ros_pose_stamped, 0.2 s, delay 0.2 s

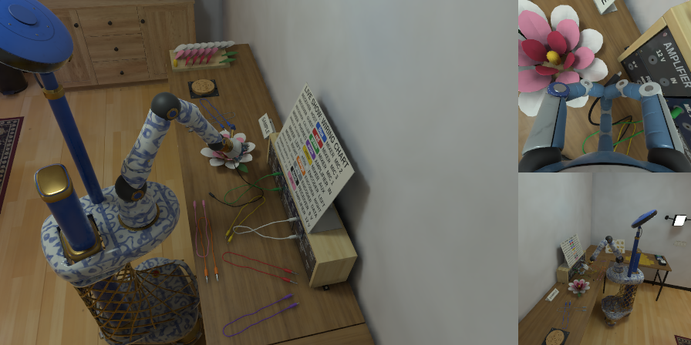R 588 112 159, 63 26 -73, 32 -95 -6, 0, tips 0 -8 133, 6 3 130, -7 7 134. Base. Camera -65 -997 1430, 38 56 -74, 86 -52 5
pose: {position: {x: 0.5880, y: 0.1120, z: 0.1588}, orientation: {x: -0.921, y: -0.138, z: -0.354, w: 0.087}}
gripper: {position: 0.0004}
thumb: {thumb_x: 0.0000, thumb_y: -0.0083, thumb_z: 0.1332}
index: {index_x: 0.0059, index_y: 0.0034, index_z: 0.1300}
middle: {middle_x: -0.0067, middle_y: 0.0068, middle_z: 0.1340}
base: {forward: 0.0000, left: 0.0000, turn_left: 0.000}

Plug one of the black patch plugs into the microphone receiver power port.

pose: {position: {x: 0.6180, y: 0.1105, z: 0.1299}, orientation: {x: -0.925, y: -0.017, z: -0.375, w: 0.061}}
gripper: {position: 0.0000}
thumb: {thumb_x: 0.0000, thumb_y: 0.0026, thumb_z: 0.1252}
index: {index_x: -0.0040, index_y: -0.0026, index_z: 0.1230}
middle: {middle_x: 0.0073, middle_y: -0.0042, middle_z: 0.1210}
